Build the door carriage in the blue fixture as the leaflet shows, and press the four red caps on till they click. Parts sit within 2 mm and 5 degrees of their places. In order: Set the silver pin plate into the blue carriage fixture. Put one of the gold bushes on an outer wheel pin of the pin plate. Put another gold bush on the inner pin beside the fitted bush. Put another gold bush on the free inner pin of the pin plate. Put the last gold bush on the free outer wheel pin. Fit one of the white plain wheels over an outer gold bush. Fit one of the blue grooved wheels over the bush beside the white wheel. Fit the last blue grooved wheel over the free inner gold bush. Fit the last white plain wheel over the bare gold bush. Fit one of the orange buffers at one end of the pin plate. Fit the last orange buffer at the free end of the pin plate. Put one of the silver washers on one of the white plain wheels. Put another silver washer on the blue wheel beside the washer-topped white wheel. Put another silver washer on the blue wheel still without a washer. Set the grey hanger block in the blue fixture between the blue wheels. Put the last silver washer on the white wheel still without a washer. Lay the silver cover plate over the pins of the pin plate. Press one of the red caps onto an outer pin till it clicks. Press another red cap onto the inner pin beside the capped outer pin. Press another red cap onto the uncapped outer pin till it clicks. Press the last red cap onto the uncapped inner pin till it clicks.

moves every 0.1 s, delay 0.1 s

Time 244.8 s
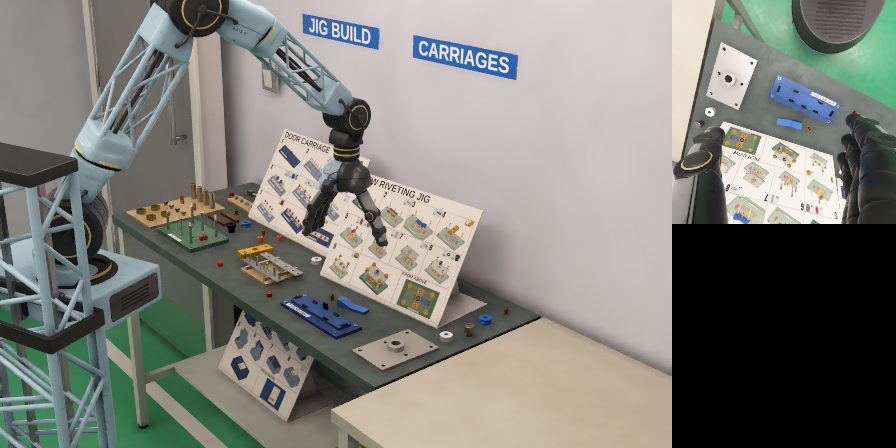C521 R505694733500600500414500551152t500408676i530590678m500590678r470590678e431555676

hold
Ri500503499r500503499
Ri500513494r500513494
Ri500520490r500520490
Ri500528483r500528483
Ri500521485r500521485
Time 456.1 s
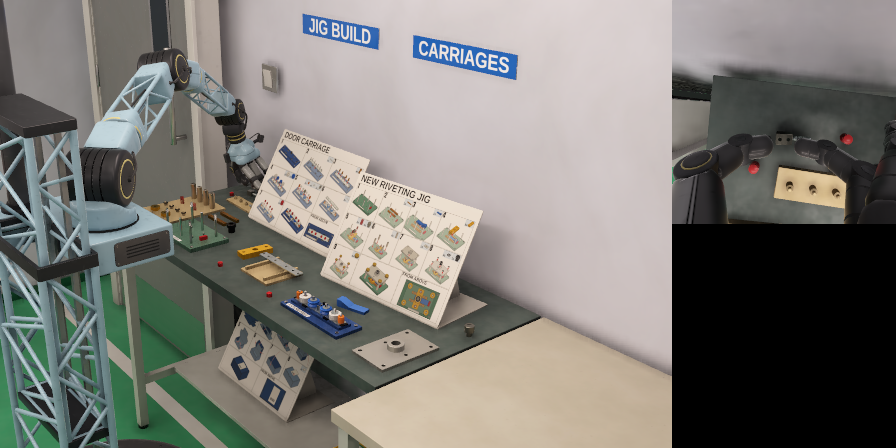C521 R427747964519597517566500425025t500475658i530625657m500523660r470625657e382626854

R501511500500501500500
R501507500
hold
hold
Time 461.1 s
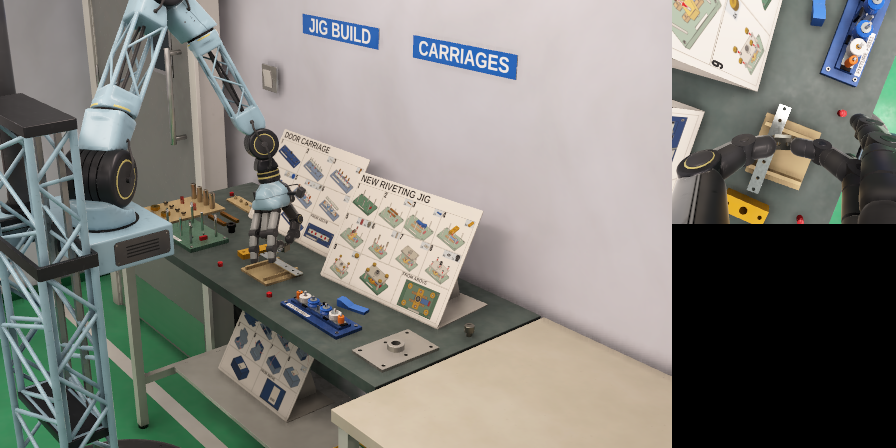C521 R467731793520596483441498419016t500478658i530595677m500518660r470595676e396564807

R527502435500510500500e535505488
R526503434500510500500e537508489
R526505434500510499500e539510489
R526506436501510499500e540514490
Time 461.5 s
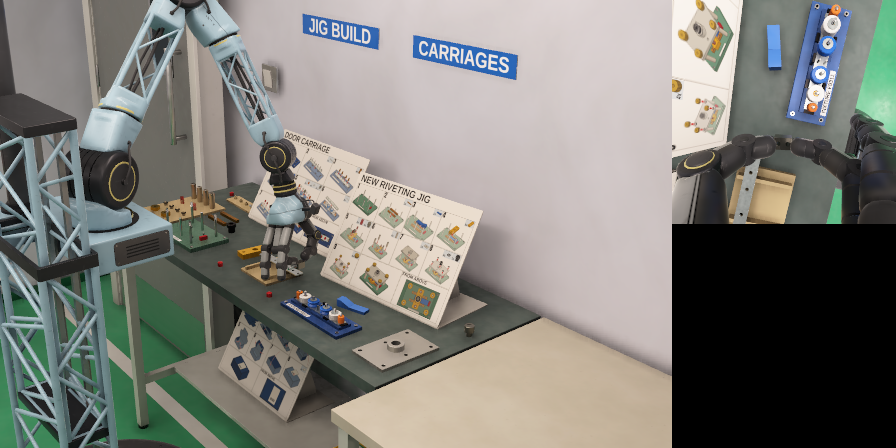C521 R478732765518597481430499429016t500478658i530595677m500518660r470595676e412566801

R524508441501509499500e539516490
R520509451500507499500e537513485
R515511463499505500500e532509480
R508512480e524505481
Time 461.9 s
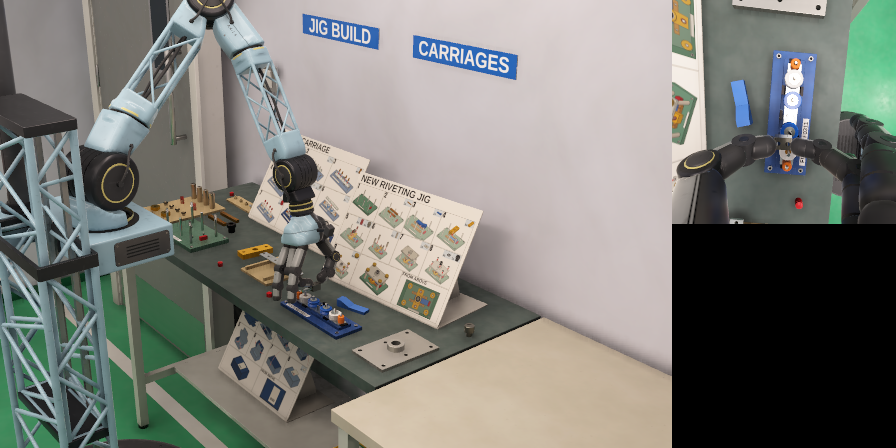C521 R487736742516597480422500438016t500478658i530595677m500518660r470595676e428571794

R503511493e515503486
R500506500500500499500e507500493
Re502500498
hold
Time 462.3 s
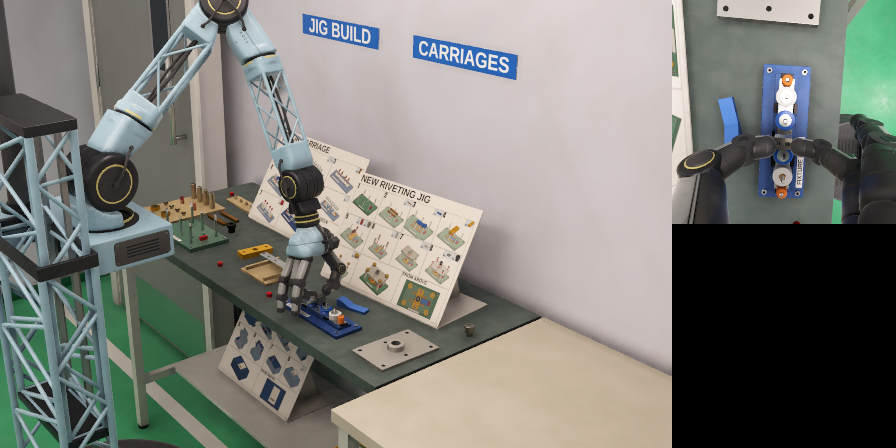C521 R488739739516597479421500439016t500478658i530595677m500518660r470595676e432572790

R500499500
hold
R500501499
R500503498
R500504498
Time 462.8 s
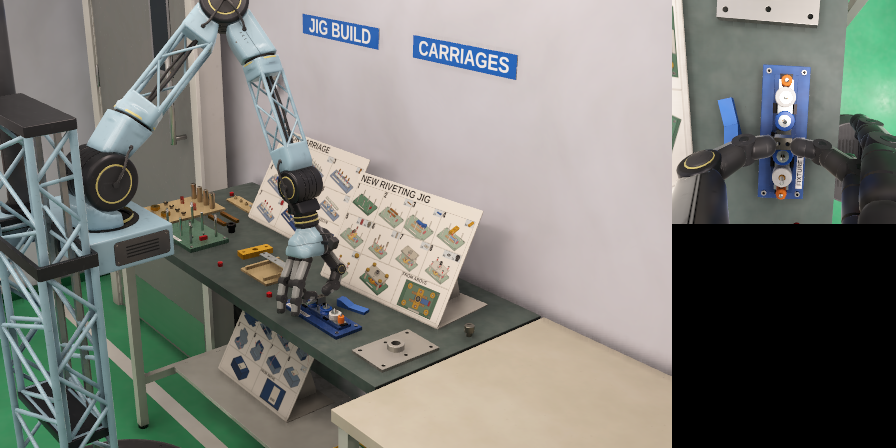C521 R488740738516597479421500439016t500478658i530595677m500518660r470595676e433572790

R500504499
R500505500
R500505500500499500500
R500505500
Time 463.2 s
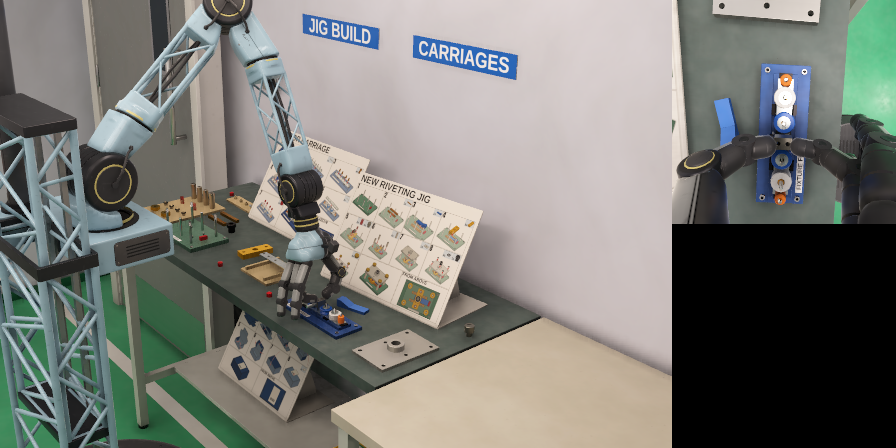C521 R488742738516597479421500438016t500478658i530595677m500518660r470595676e435573788

R500504500
R500504500
R500504500
hold
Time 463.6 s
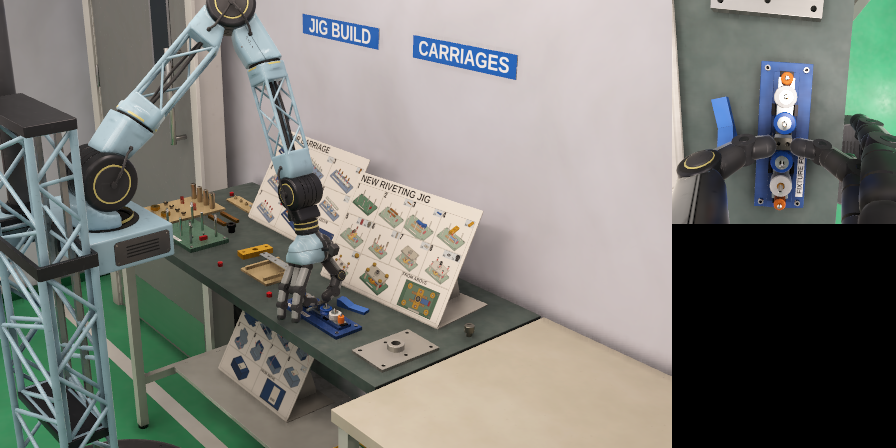C521 R488744738516597479421500438016t500478658i530595677m500518660r470595676e437573786

hold
Rt500507496m500489494
Rt500503499m500495498
Rt500499500m500500501
Rm500501500
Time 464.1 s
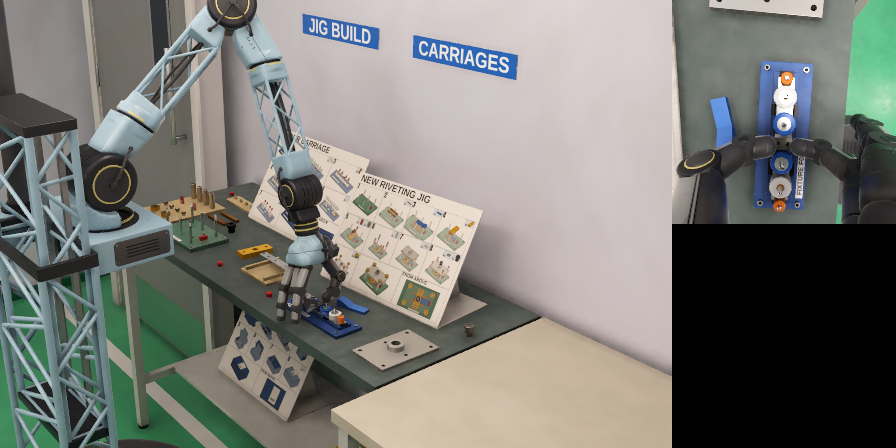C521 R488744738516597480421500438016t500478658i530595677m500518660r470595676e437573785

hold
Rt500498500i500504498m500503500r500504498
R500499500t500496500i500509496m500505500r500508496
R500497500i500508496m500504500r500508496
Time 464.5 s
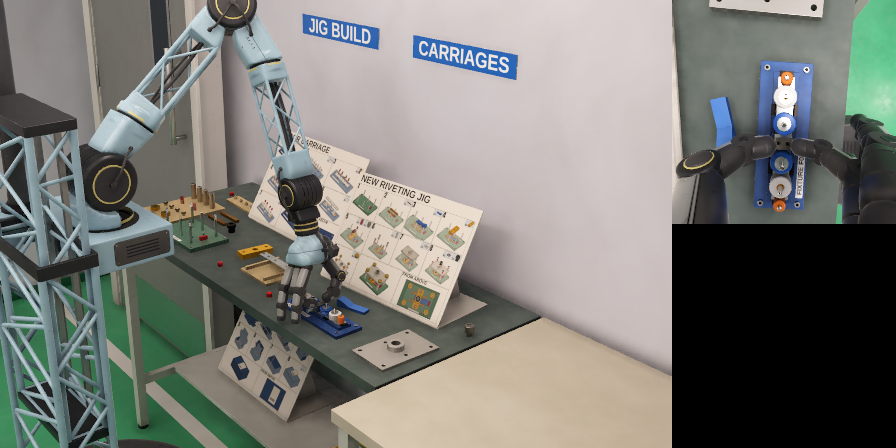C521 R488744738516597480421500438021t500476658i530599675m500520661r470598675e437573786

R500492500t500498500i500512493r500512493
R499486501i500514491r500515491
R496484507500496500500i500515489r500515490
R491485515501491501500t500501500i500513490r500513490
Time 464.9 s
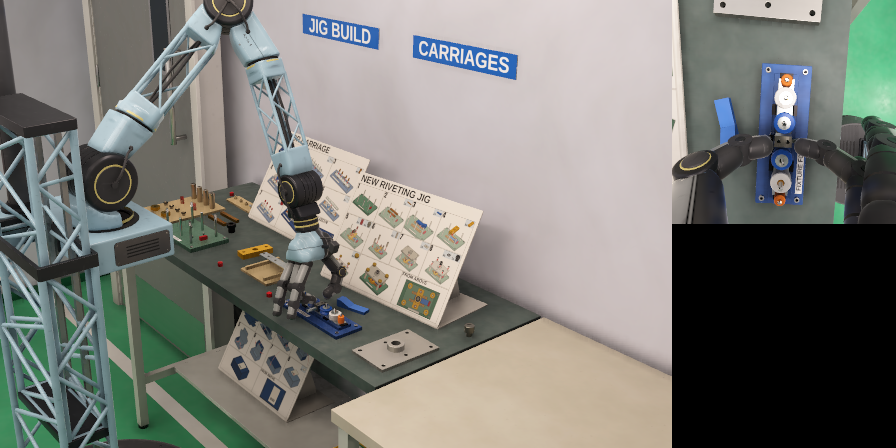C521 R488739740516597480423500436025t500474658i530614665m500523661r470615665e432571788

R483487529501482502500i500509492r500509493
R475489544501473503500i500506495r500506495
R469491555501466504500i500504497
R466492558501464504500
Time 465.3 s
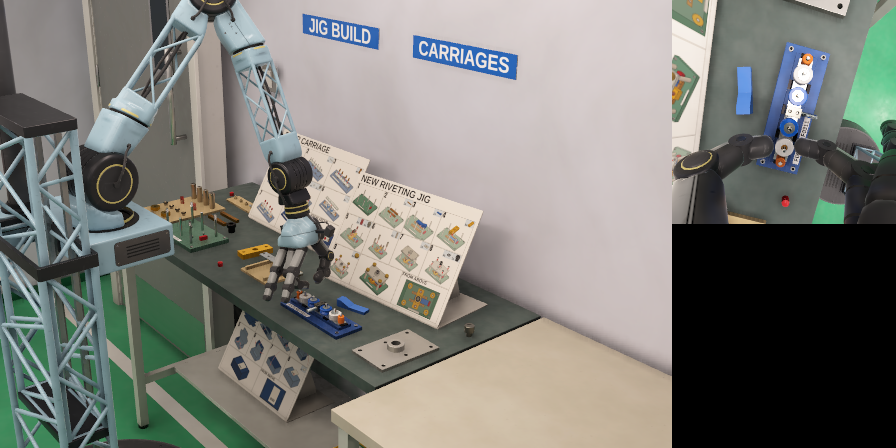C521 R478734757518598488450498413024t500475658i530624657m500523661r470623659e421562785

R466493560501463504500r500503497
R466493560501463505500
R466493561500463505500
R466493561499463505500
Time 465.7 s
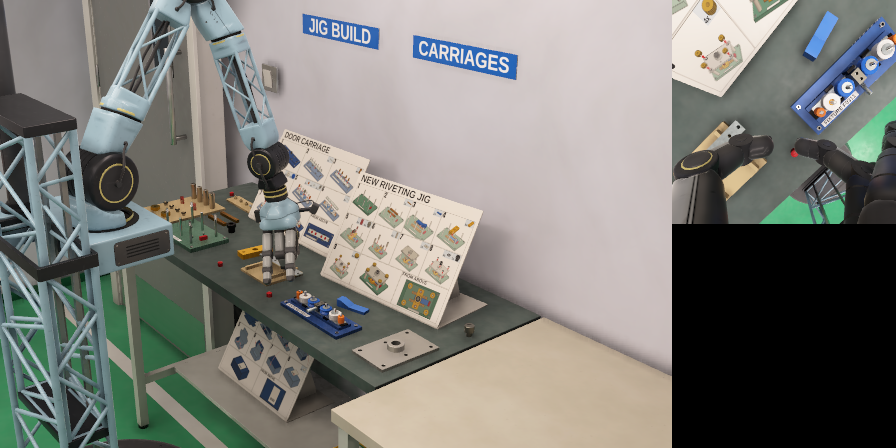C521 R464731782516599497503497400024t500475658i530625657m500523661r470622660e409556786

R465493561499463505500
R466493561498463504500
R467493561498464504500
R466493561497464504500
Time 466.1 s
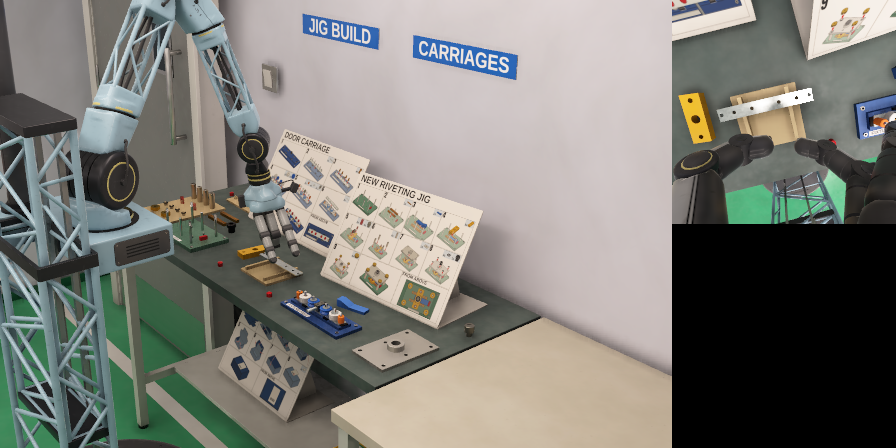C521 R450729808510599501554495416024t500475658i530625657m500523661r470622659e395555793

R467494561497463503500
R467494561497463502500
R467494561497463502500
R466494561496463502500
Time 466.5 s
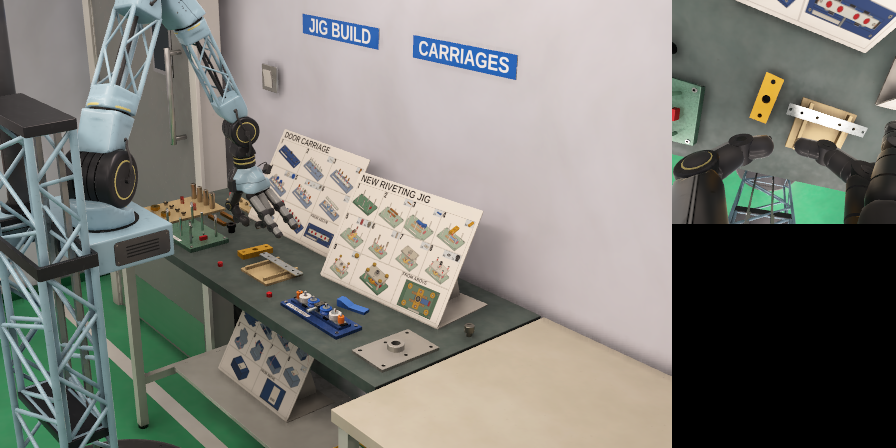C521 R437726831507600500587494451024t500475658i530625657m500523661r470622659e384556800

R467494561496463501500
R467494562496464500500
R468495563497464499500
R469496563497463499500
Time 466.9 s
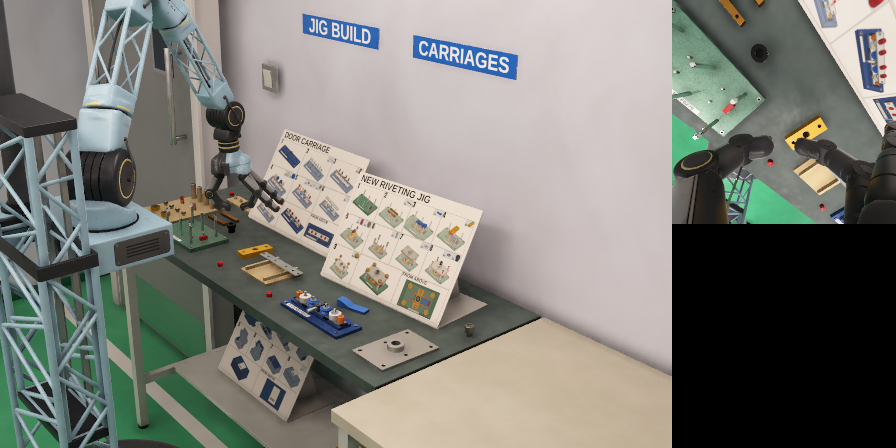C521 R422724860507600497599493510024t500475658i530625657m500523661r470622659e376560808

R471496563497463499500
R473497564497464498500
R478499564498466498500
R484502564498468498500
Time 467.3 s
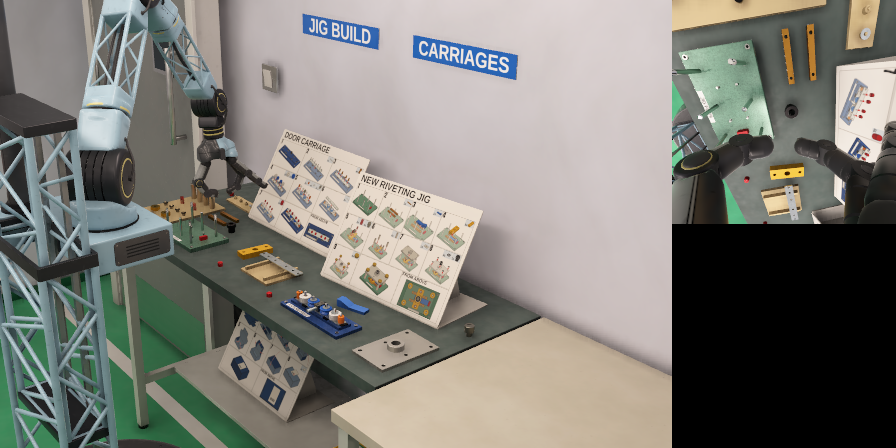C521 R411723887512599496580493560024t500475658i530625657m500523661r470622659e373567818

R498507559498474499500
R510512555498480500500
R525519552499486502500
R536524549499490503500
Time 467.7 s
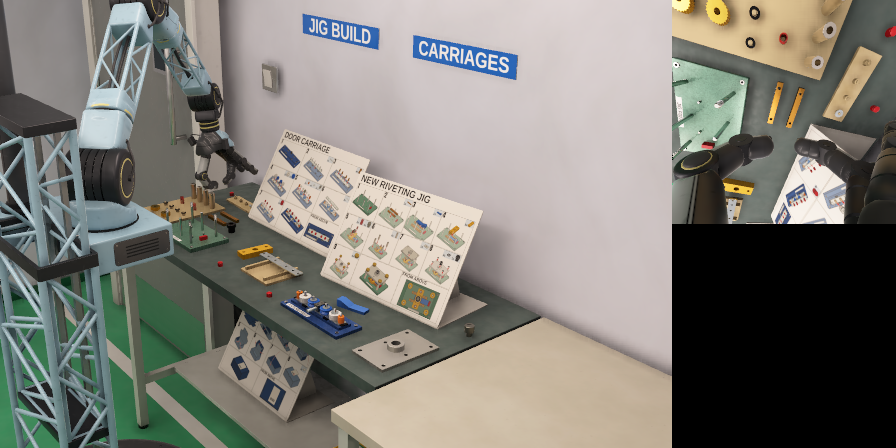C521 R412726909513599496558495581024t500475658i530625657m500523661r470622659e379582831

R542528541499495503500
R539529532499499502500
R530528521500501502500
R520525512
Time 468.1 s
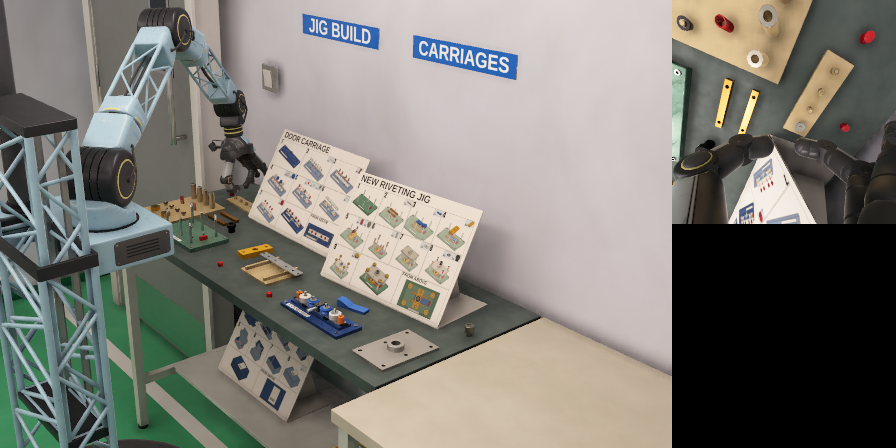C521 R428739926509599494553501585024t500475658i530625657m500523661r470622659e391601842

R511520504
R504515501
R501508500
hold
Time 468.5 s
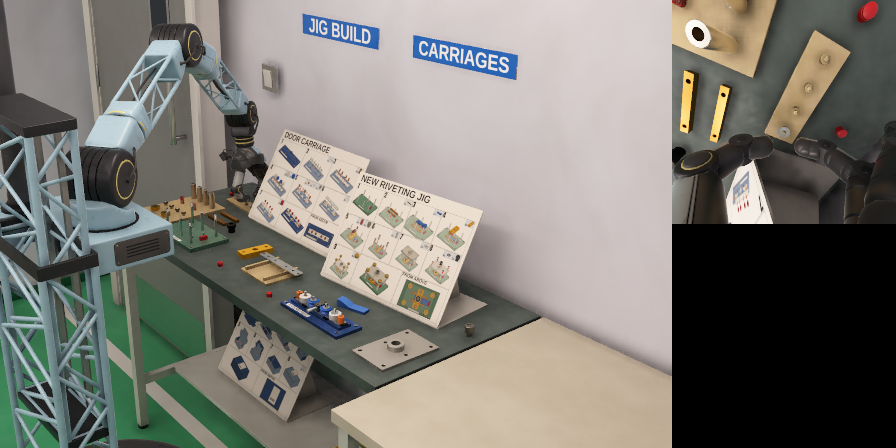C521 R431746927508599494553500585024t500475658i530625657m500523661r470622659e394607844

hold
hold
R500505499
R500510498
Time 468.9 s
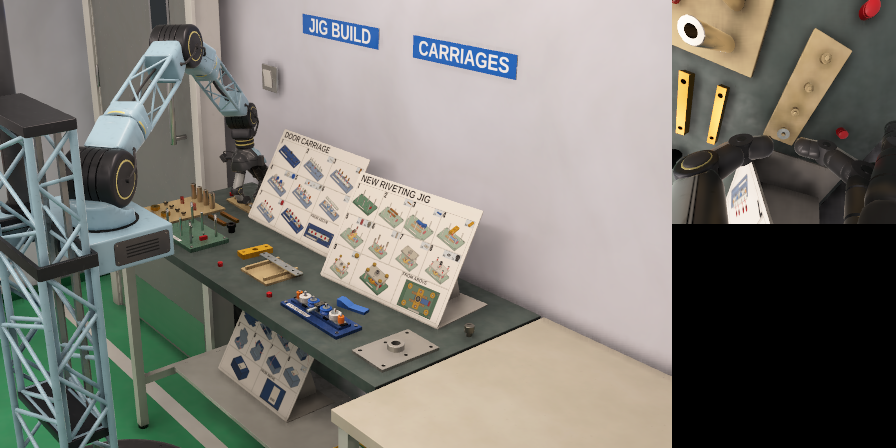C521 R431747927509599495553500585024t500475658i530625657m500523661r470622659e394607844

R500510499
R500506500
R500503500
hold
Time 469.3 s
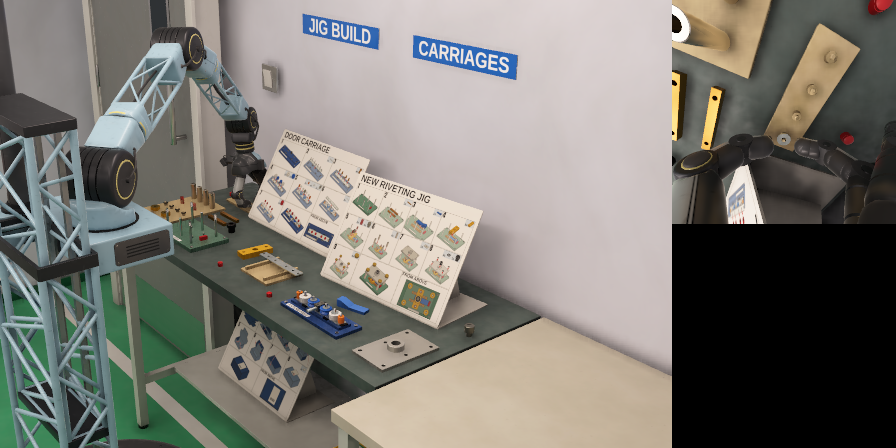C521 R431750927509599495553500585024t500475658i530625657m500523661r470622659e394608845

hold
hold
Rt500503500m500496500r500503497
Rt500505500m500494500
hold
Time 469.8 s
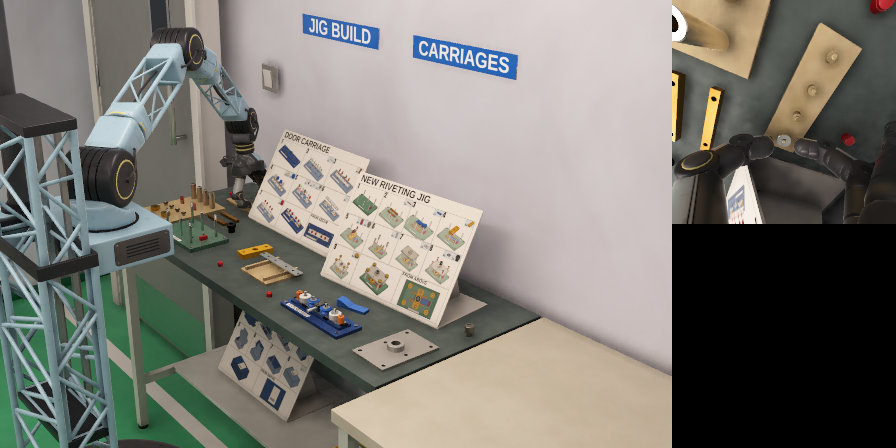C521 R431750927509599495553500585017t500478658i530625657m500519661r470622660e394608845

Rt500504500m500494499r500503497
Rt500503500m500494499
Rt500503500m500495500
Rt500504500m500499500
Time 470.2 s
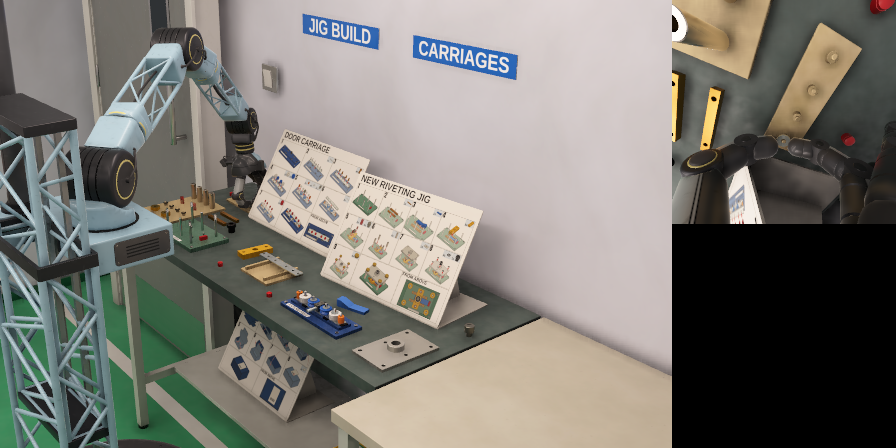C521 R431750927509599495553500585009t500481659i530625657m500514661r470621660e394608845

Rt500500499m500499499
Rt500501498i500497503m500495497r500502498
Rt500503497i500493506m500492496r500498502
Ri500493506m500492496r500494505
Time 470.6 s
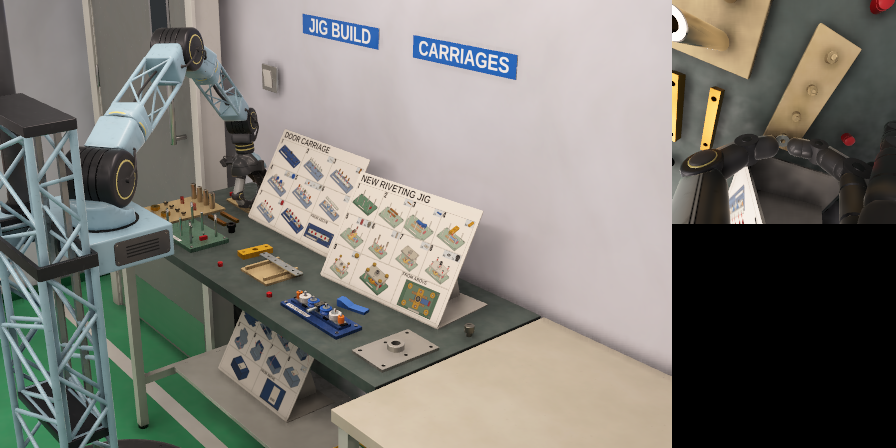C521 R431750927509599495553500585009t500481658i530621661m500513660r470619662e394608845

Rt500505497i500492506m500492496r500492506
Ri500492506r500492506
Ri500492506r500494504
Ri500492505r500494504
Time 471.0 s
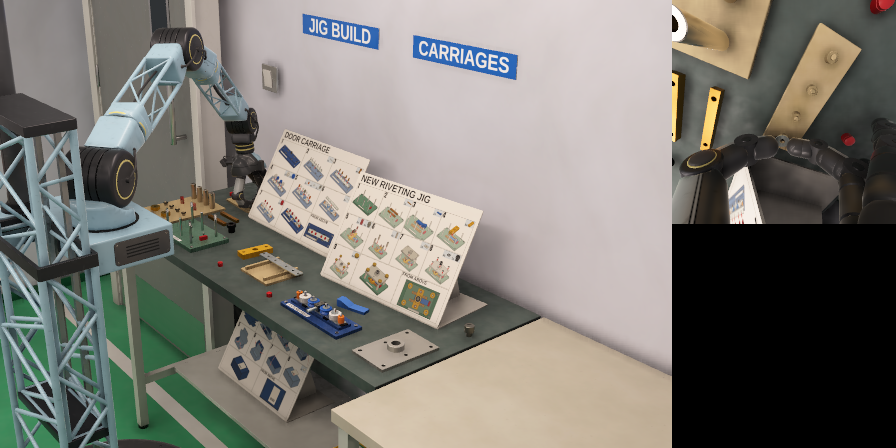C521 R431750927509599495553500585009t500481658i530612667m500513660r470611668e394608845

R500496499i500492505r500495503
R500489499i500492505r500495503
R499482498i500492504r500496502
R496479496500498500500r500496502
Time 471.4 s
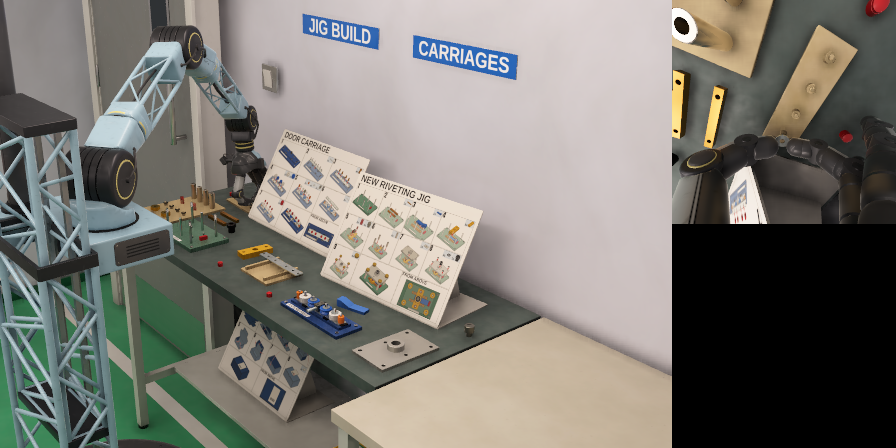C521 R431746927509599495553500585009t500481658i530603673m500513660r470605672e394606844

R489477487500493499500i500496502r500496502
R478475473500487498500i500495502r500495502
R471474459500483497500
R471476449501482497500r500496502
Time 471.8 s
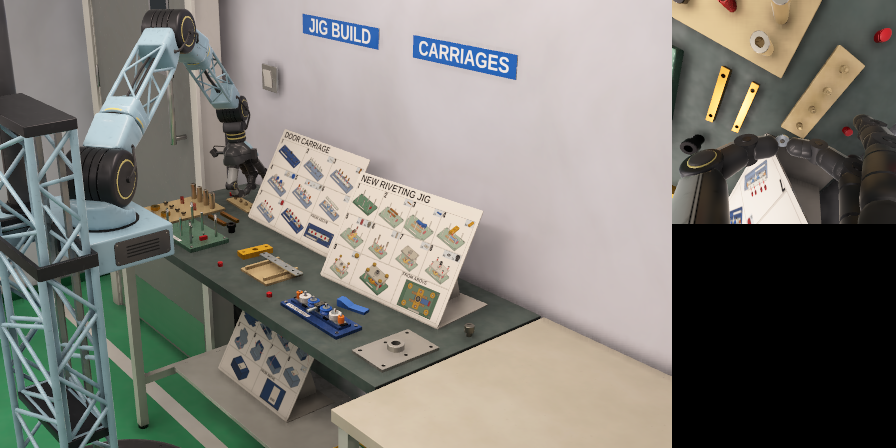C521 R422735914513599498535497594009t500481658i530595676m500513660r470599675e388590836

R477480442501484498500r500496502
R487484436500488499500
R498489433500493499500
R509494433
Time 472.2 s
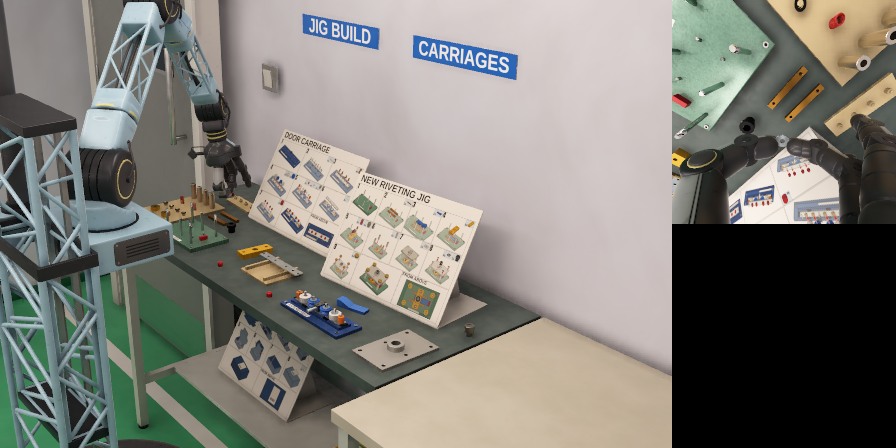C521 R417729891515599502521495598009t500481658i530595676m500513660r470595676e383570819

R517497433499502500500
R524499434498504501500
R527501434498506501500
R528502436499507501500
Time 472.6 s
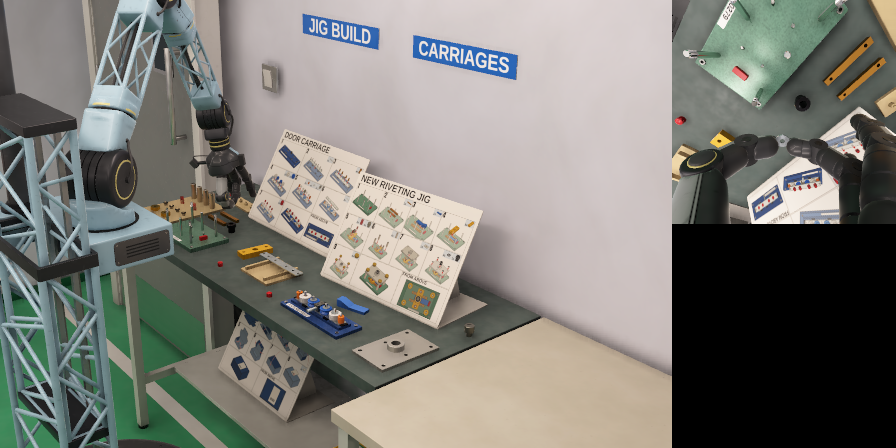C521 R427728859515599501526495596009t500481658i530595676m500513660r470595676e388561807

R529502437499507501500
R530503437499508501500
R531503437499508501500
R531503437499508501500
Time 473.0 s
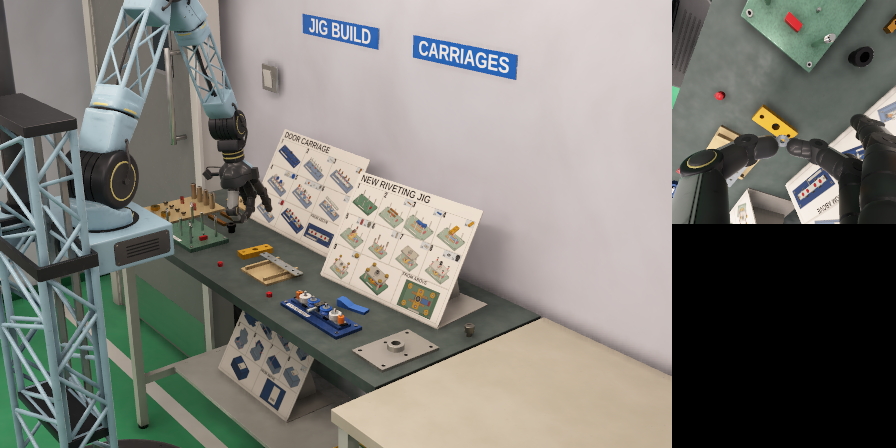C521 R438729836513599499535496594009t500481658i530595676m500513660r470595676e396557796

R531503437498508501500
R531503437498508500500
R530503438499508500500
R530503439499508501500e523498476
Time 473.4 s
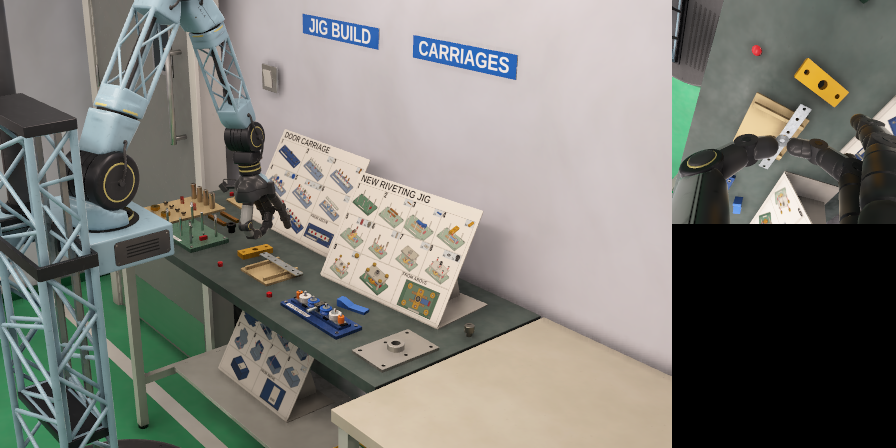C521 R452731806512599497547497588009t500481658i530595676m500513660r470595676e406554785

R531504439499508501500e521501481
R531505439499508501500e520502484
R531505439499508500500e522503484
R532505438499508500500e524505483
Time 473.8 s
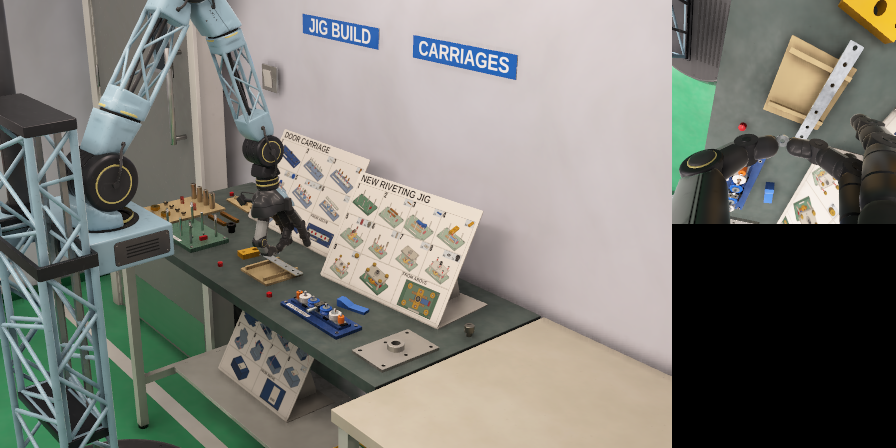C521 R465733780510599495557499582009t500481658i530595676m500513660r470595676e416555776

R532505440499508501500e524507484
R530506443500507501500e525508483
R527507449500507500500e526509480
R522509458499506500500e525509480
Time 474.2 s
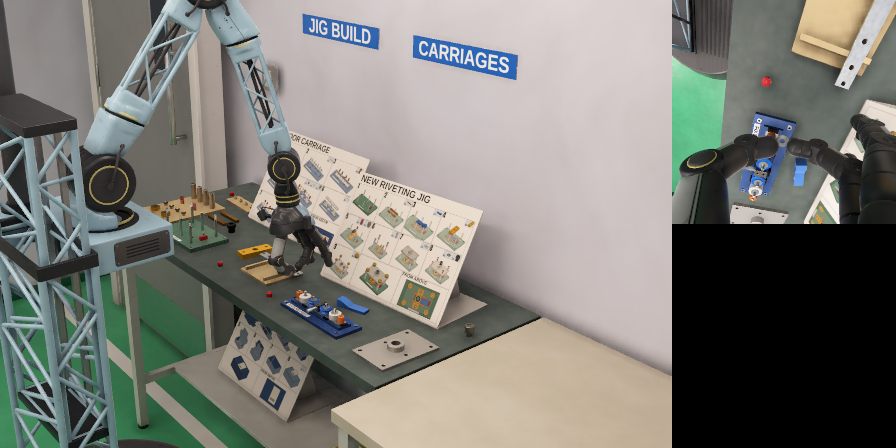C521 R477735757508600494566499575009t500481658i530595676m500513660r470595676e427558767

R517510469499504500500e521509485
R509511484e516509493
R503510495e511507499
R500506500e506504502
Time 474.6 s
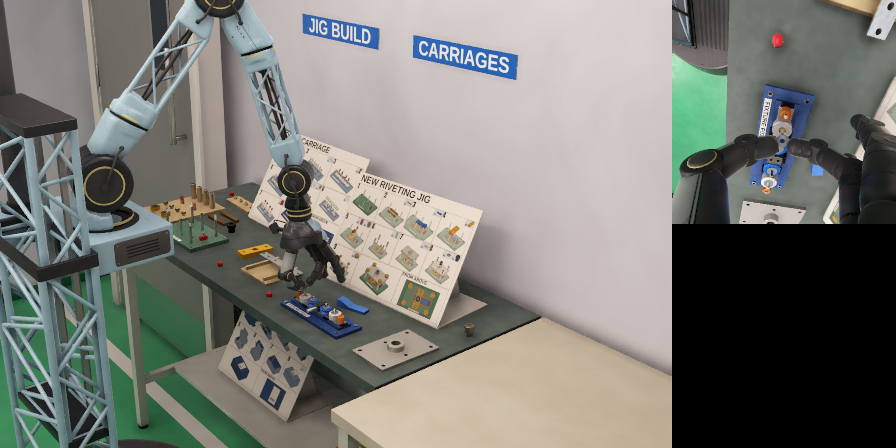C521 R480739751507600493567500574009t500481658i530595676m500513660r470595676e434562763

R500502501e501501501
hold
hold
R500500500
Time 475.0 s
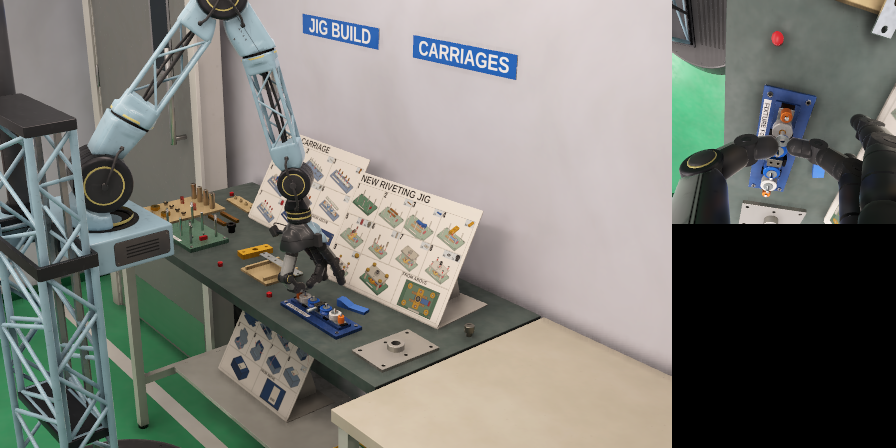C521 R480740751508599493567500574009t500481658i530595676m500513660r470595676e435562763

R500502500
R500503500
R500505500
R500505500
R500505500
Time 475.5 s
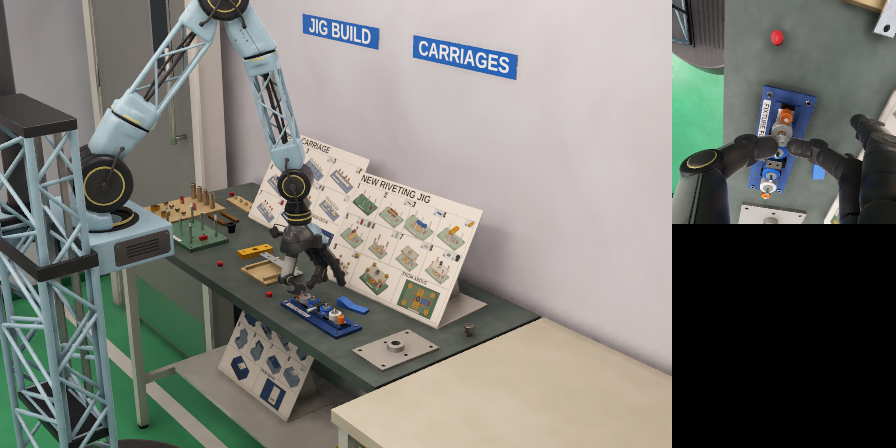C521 R480741751508599493567500574009t500481658i530595676m500513660r470595676e436563763

R500505500
R500505500
R500504500
hold
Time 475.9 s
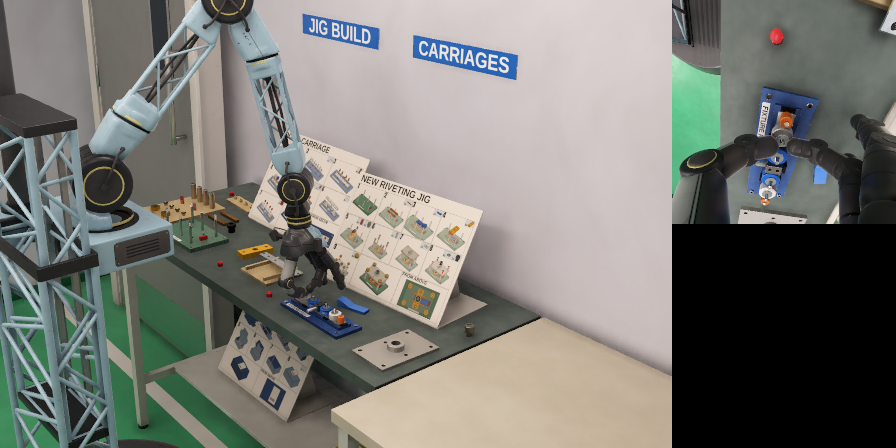C521 R480744751508599493567500574009t500481658i530595676m500513660r470595676e438565763

hold
Rt500505498
Rt500502499m500496498
Rt500499500m500501500
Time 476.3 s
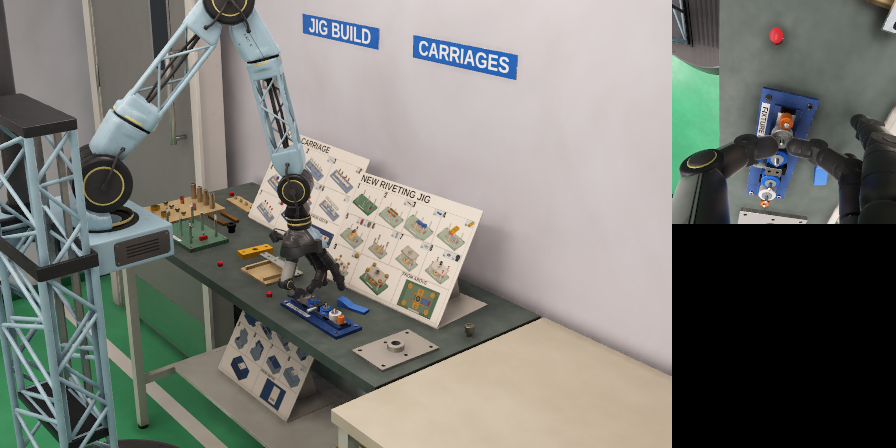C521 R480744751508599493567500574009t500481658i530595676m500513660r470595676e438565763

hold
Rt500499500
Rt500497500i500510495m500505500r500510495
R500499500t500494500i500519489m500508500r500517491
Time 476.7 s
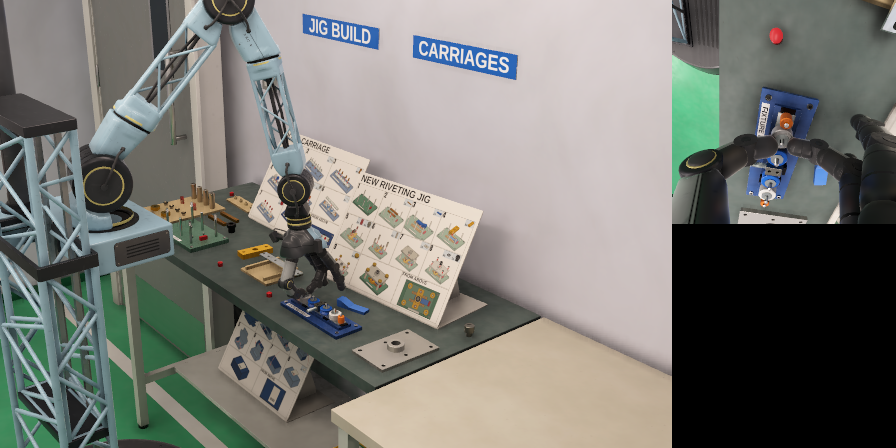C521 R480744751508599493567500574012t500480658i530597675m500515660r470597675e438565763

R500497500i500520488r500517490
R500490499t500497499i500518488m500505500r500515490
R499484501t500499500i500511492r500511491
R495481507i500507494r500510492
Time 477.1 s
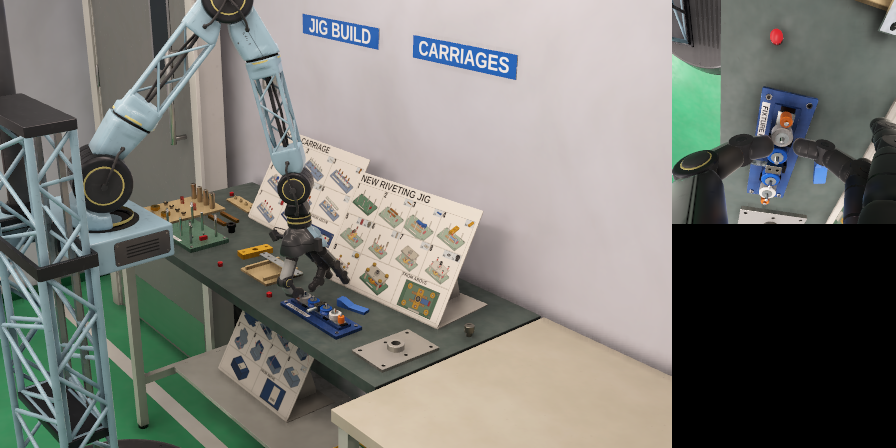C521 R480741751508599493567500574023t500475658i530619662m500522660r470616664e435562763

R490483517500501501500i500504496
R480487533501501501500
R471492547502501501500r500503497
R465495555502501501500i500501499r500502498
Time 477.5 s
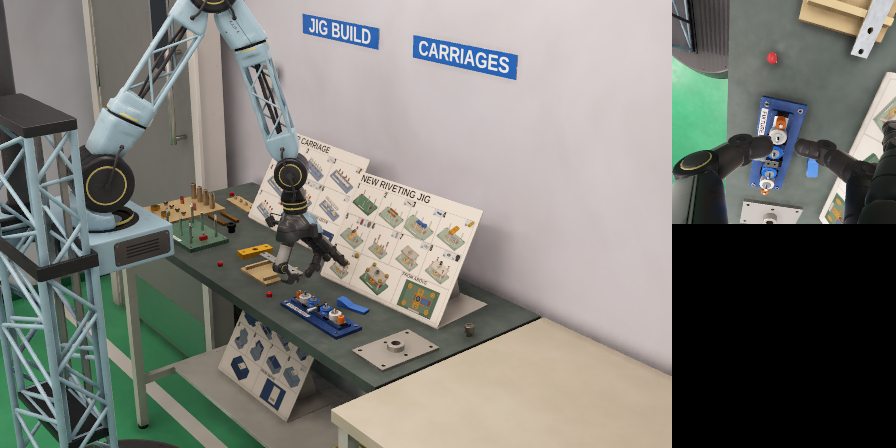C521 R474735761507600494568499573024t500475658i530624657m500523660r470623659e425557769

R466496559502501502500
R469498560503502502500r500504497
R476501560503504502500
R488507560503507503500r500502498
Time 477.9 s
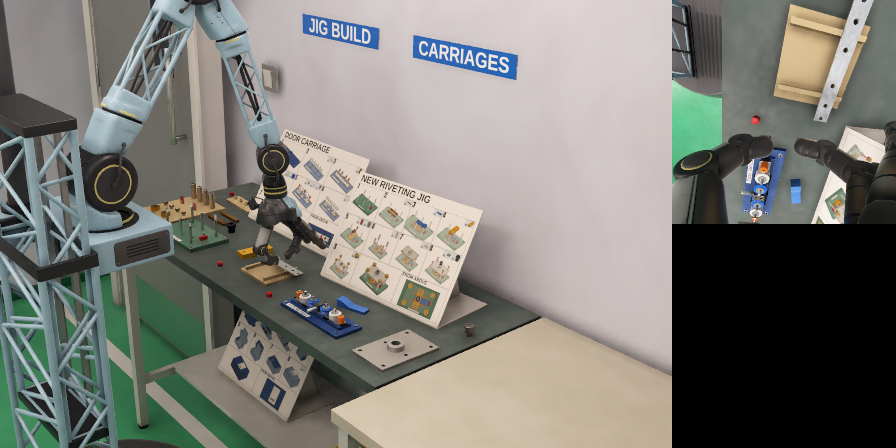C521 R460733786505600497570498571024t500475658i530624657m500523660r470624658e414557782

R498513558502509504500e500517535
R505519545502509504500e510521531
R506522531502507503500
R504520515
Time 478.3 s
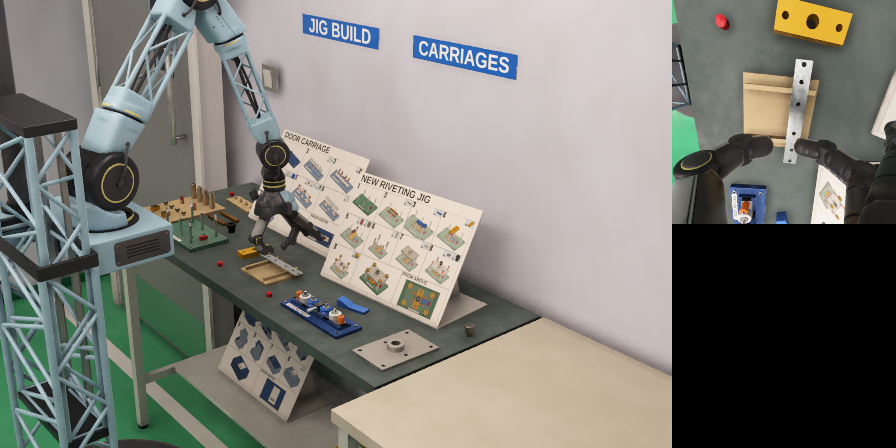C521 R460741808500600499579501561024t500475658i530624657m500523660r470625657e416565796

R502515505
R501508500
hold
R500500499
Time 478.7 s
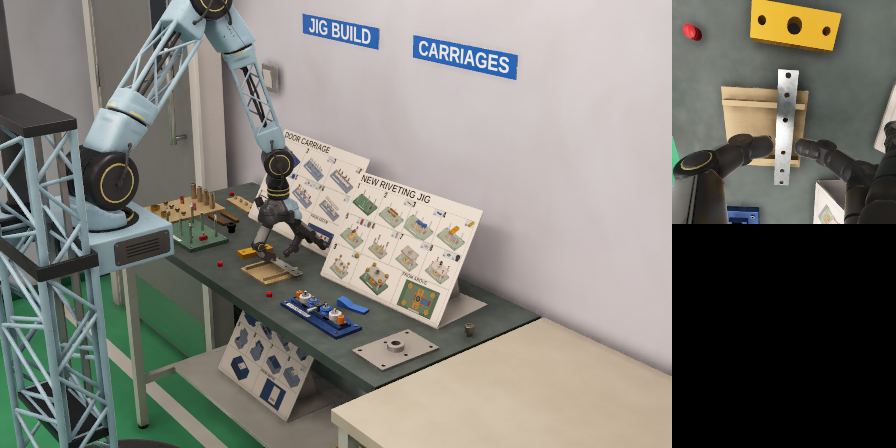C521 R460745810500600500579501561024t500475658i530624657m500523660r470625657e420568797

hold
hold
hold
R501505499
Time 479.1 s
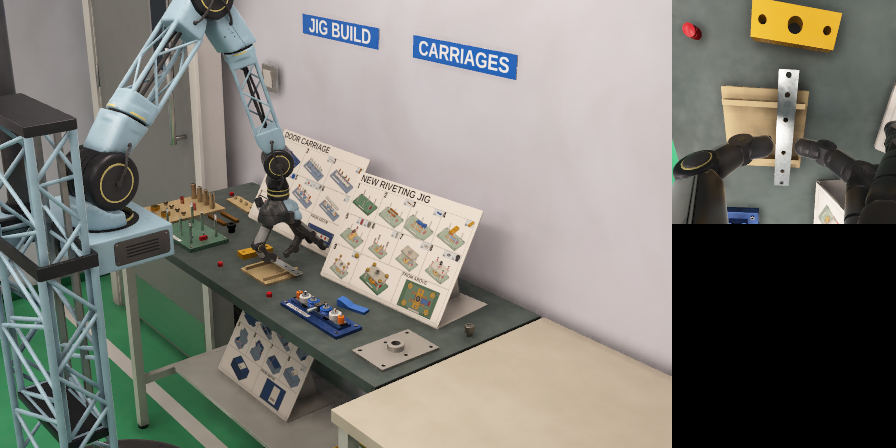C521 R460745809500600500579500561024t500475658i530624657m500523660r470625657e420568797

R501510499
R502510499
R501506500
R500503500
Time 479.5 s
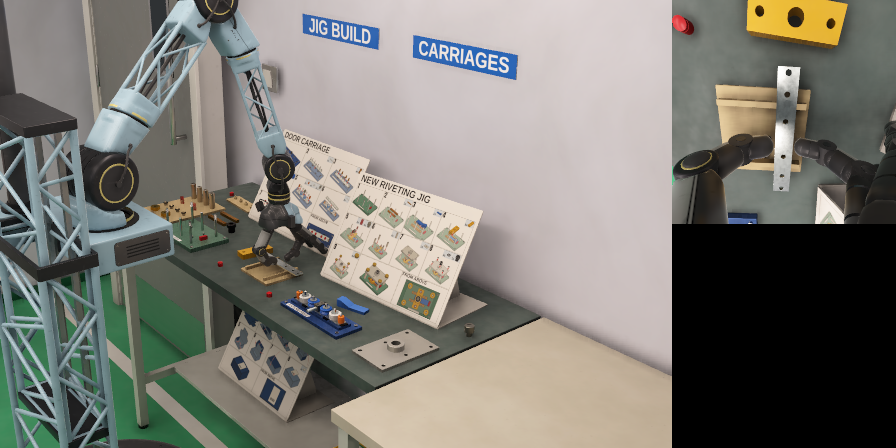C521 R461748809500600500579500561024t500475658i530624657m500523660r470625657e423570797

hold
hold
hold
Rt500502500m500498500
Rt500505500m500495500
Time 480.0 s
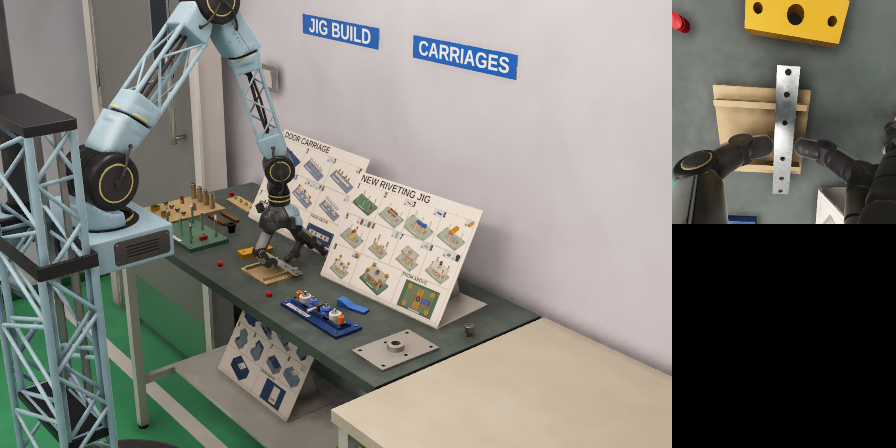C521 R461749809500600500579500561024t500475658i530624657m500522660r470625657e423570797

hold
Rt500504500m500495500
Rt500504500m500495500
Rt500501498i500499501m500496498r500499501
